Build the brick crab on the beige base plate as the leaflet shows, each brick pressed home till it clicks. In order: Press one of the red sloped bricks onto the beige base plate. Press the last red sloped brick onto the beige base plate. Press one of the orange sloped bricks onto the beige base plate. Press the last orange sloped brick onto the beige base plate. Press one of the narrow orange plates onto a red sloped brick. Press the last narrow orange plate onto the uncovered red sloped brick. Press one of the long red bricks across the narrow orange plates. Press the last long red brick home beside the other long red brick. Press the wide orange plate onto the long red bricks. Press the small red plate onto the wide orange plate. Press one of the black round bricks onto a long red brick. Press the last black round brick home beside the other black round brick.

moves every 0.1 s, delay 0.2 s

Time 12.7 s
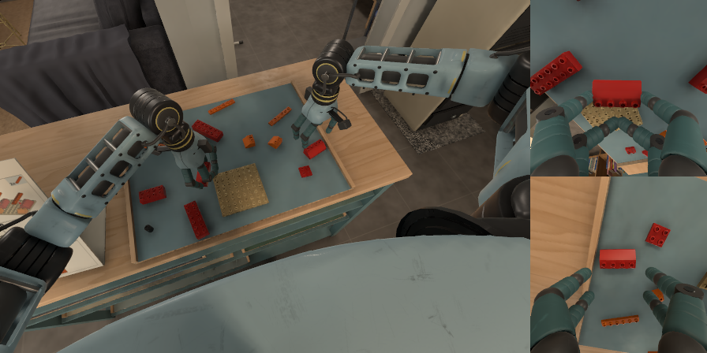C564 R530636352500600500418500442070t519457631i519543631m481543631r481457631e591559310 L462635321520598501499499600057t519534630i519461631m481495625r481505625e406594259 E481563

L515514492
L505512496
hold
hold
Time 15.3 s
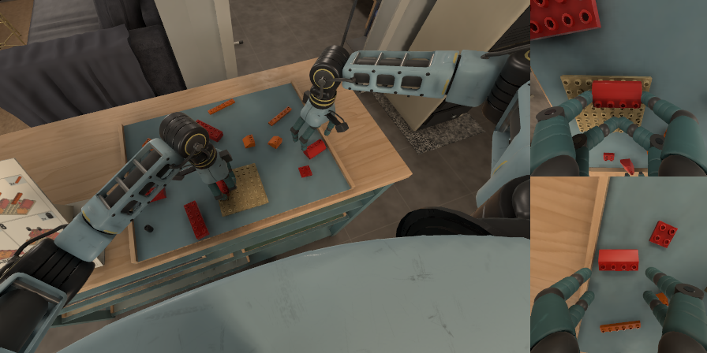C564 R530640352500600500419500442070t519457631i519543631m481543631r481457631e589560311 L470643318520598505469501595057t519534630i519461631m481495625r481505625e412600256 E481563

R500508499 L499513499
R499506499 L499516499
L499516499
L499515499
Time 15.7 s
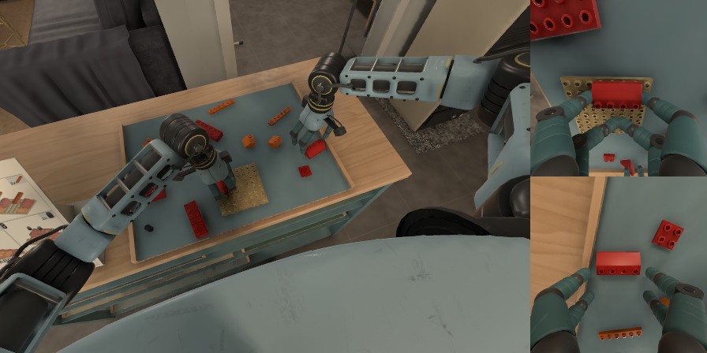C564 R530643353500600500419500442070t519457631i519543631m481543631r481457631e588561312 L470644319520598506469501595056t518534630i519461631m481495625r481505625e412600256 E481563

R499501501 L499508499
L498502498
L498500498
L498501498500500498500
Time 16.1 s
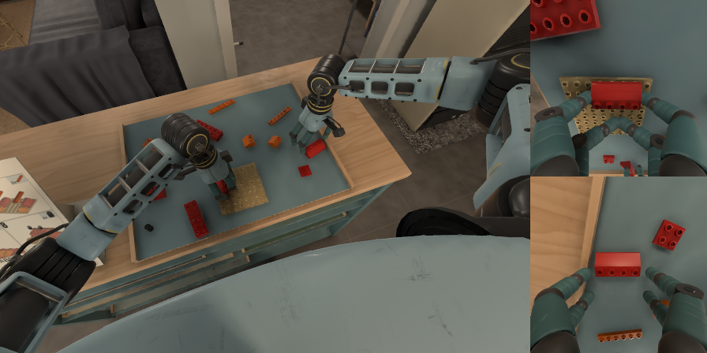C564 R529644353500600500419500442070t519457631i519543631m481543631r481457631e587562312 L470644319519598505469501595056t518533630i519460631m481495625r481505625e412600257 E481563

hold
hold
hold
hold
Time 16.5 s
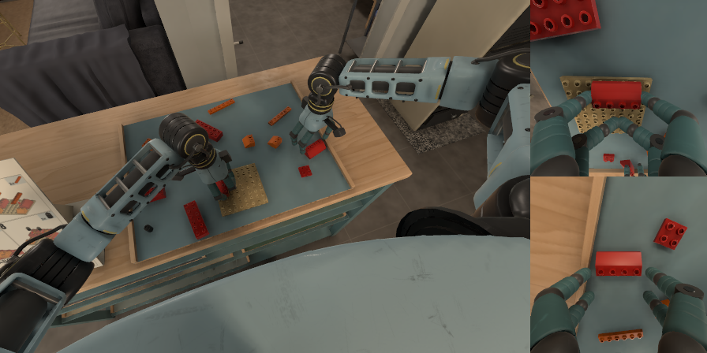C564 R530644353500600500419500442070t519457631i519543631m481543631r481457631e588562311 L470644318520598505469501595056t518533630i519460631m481495625r481505625e411600256 E481563

L499501499t500484497i500526495m500510495r500490495
L500499499t500501500i500501500m500501500r500501500
L500498499t500502500i500498500m500498500r500502500
L500497498t500504500i500496500m500496500r500504500
Lt500510500i500491500m500482503r500517503
L500498498t500520500i500481499m500465505r500535505
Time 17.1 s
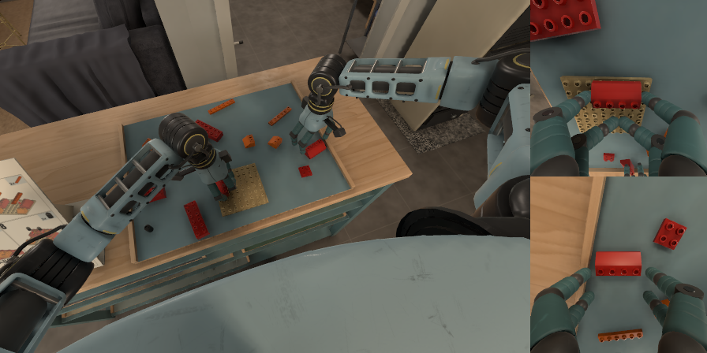C564 R530644352500600500419500442070t519457631i519543631m481543631r481457631e588562311 L470644318520598505469501595061t518535630i519458631m481493626r481508626e412600256 E481563

Lt500514501i500486500m500465505r500535505
Lt500504501i500495500m500473503r500527503
Li500505500m500485500
Li500509500r500507500
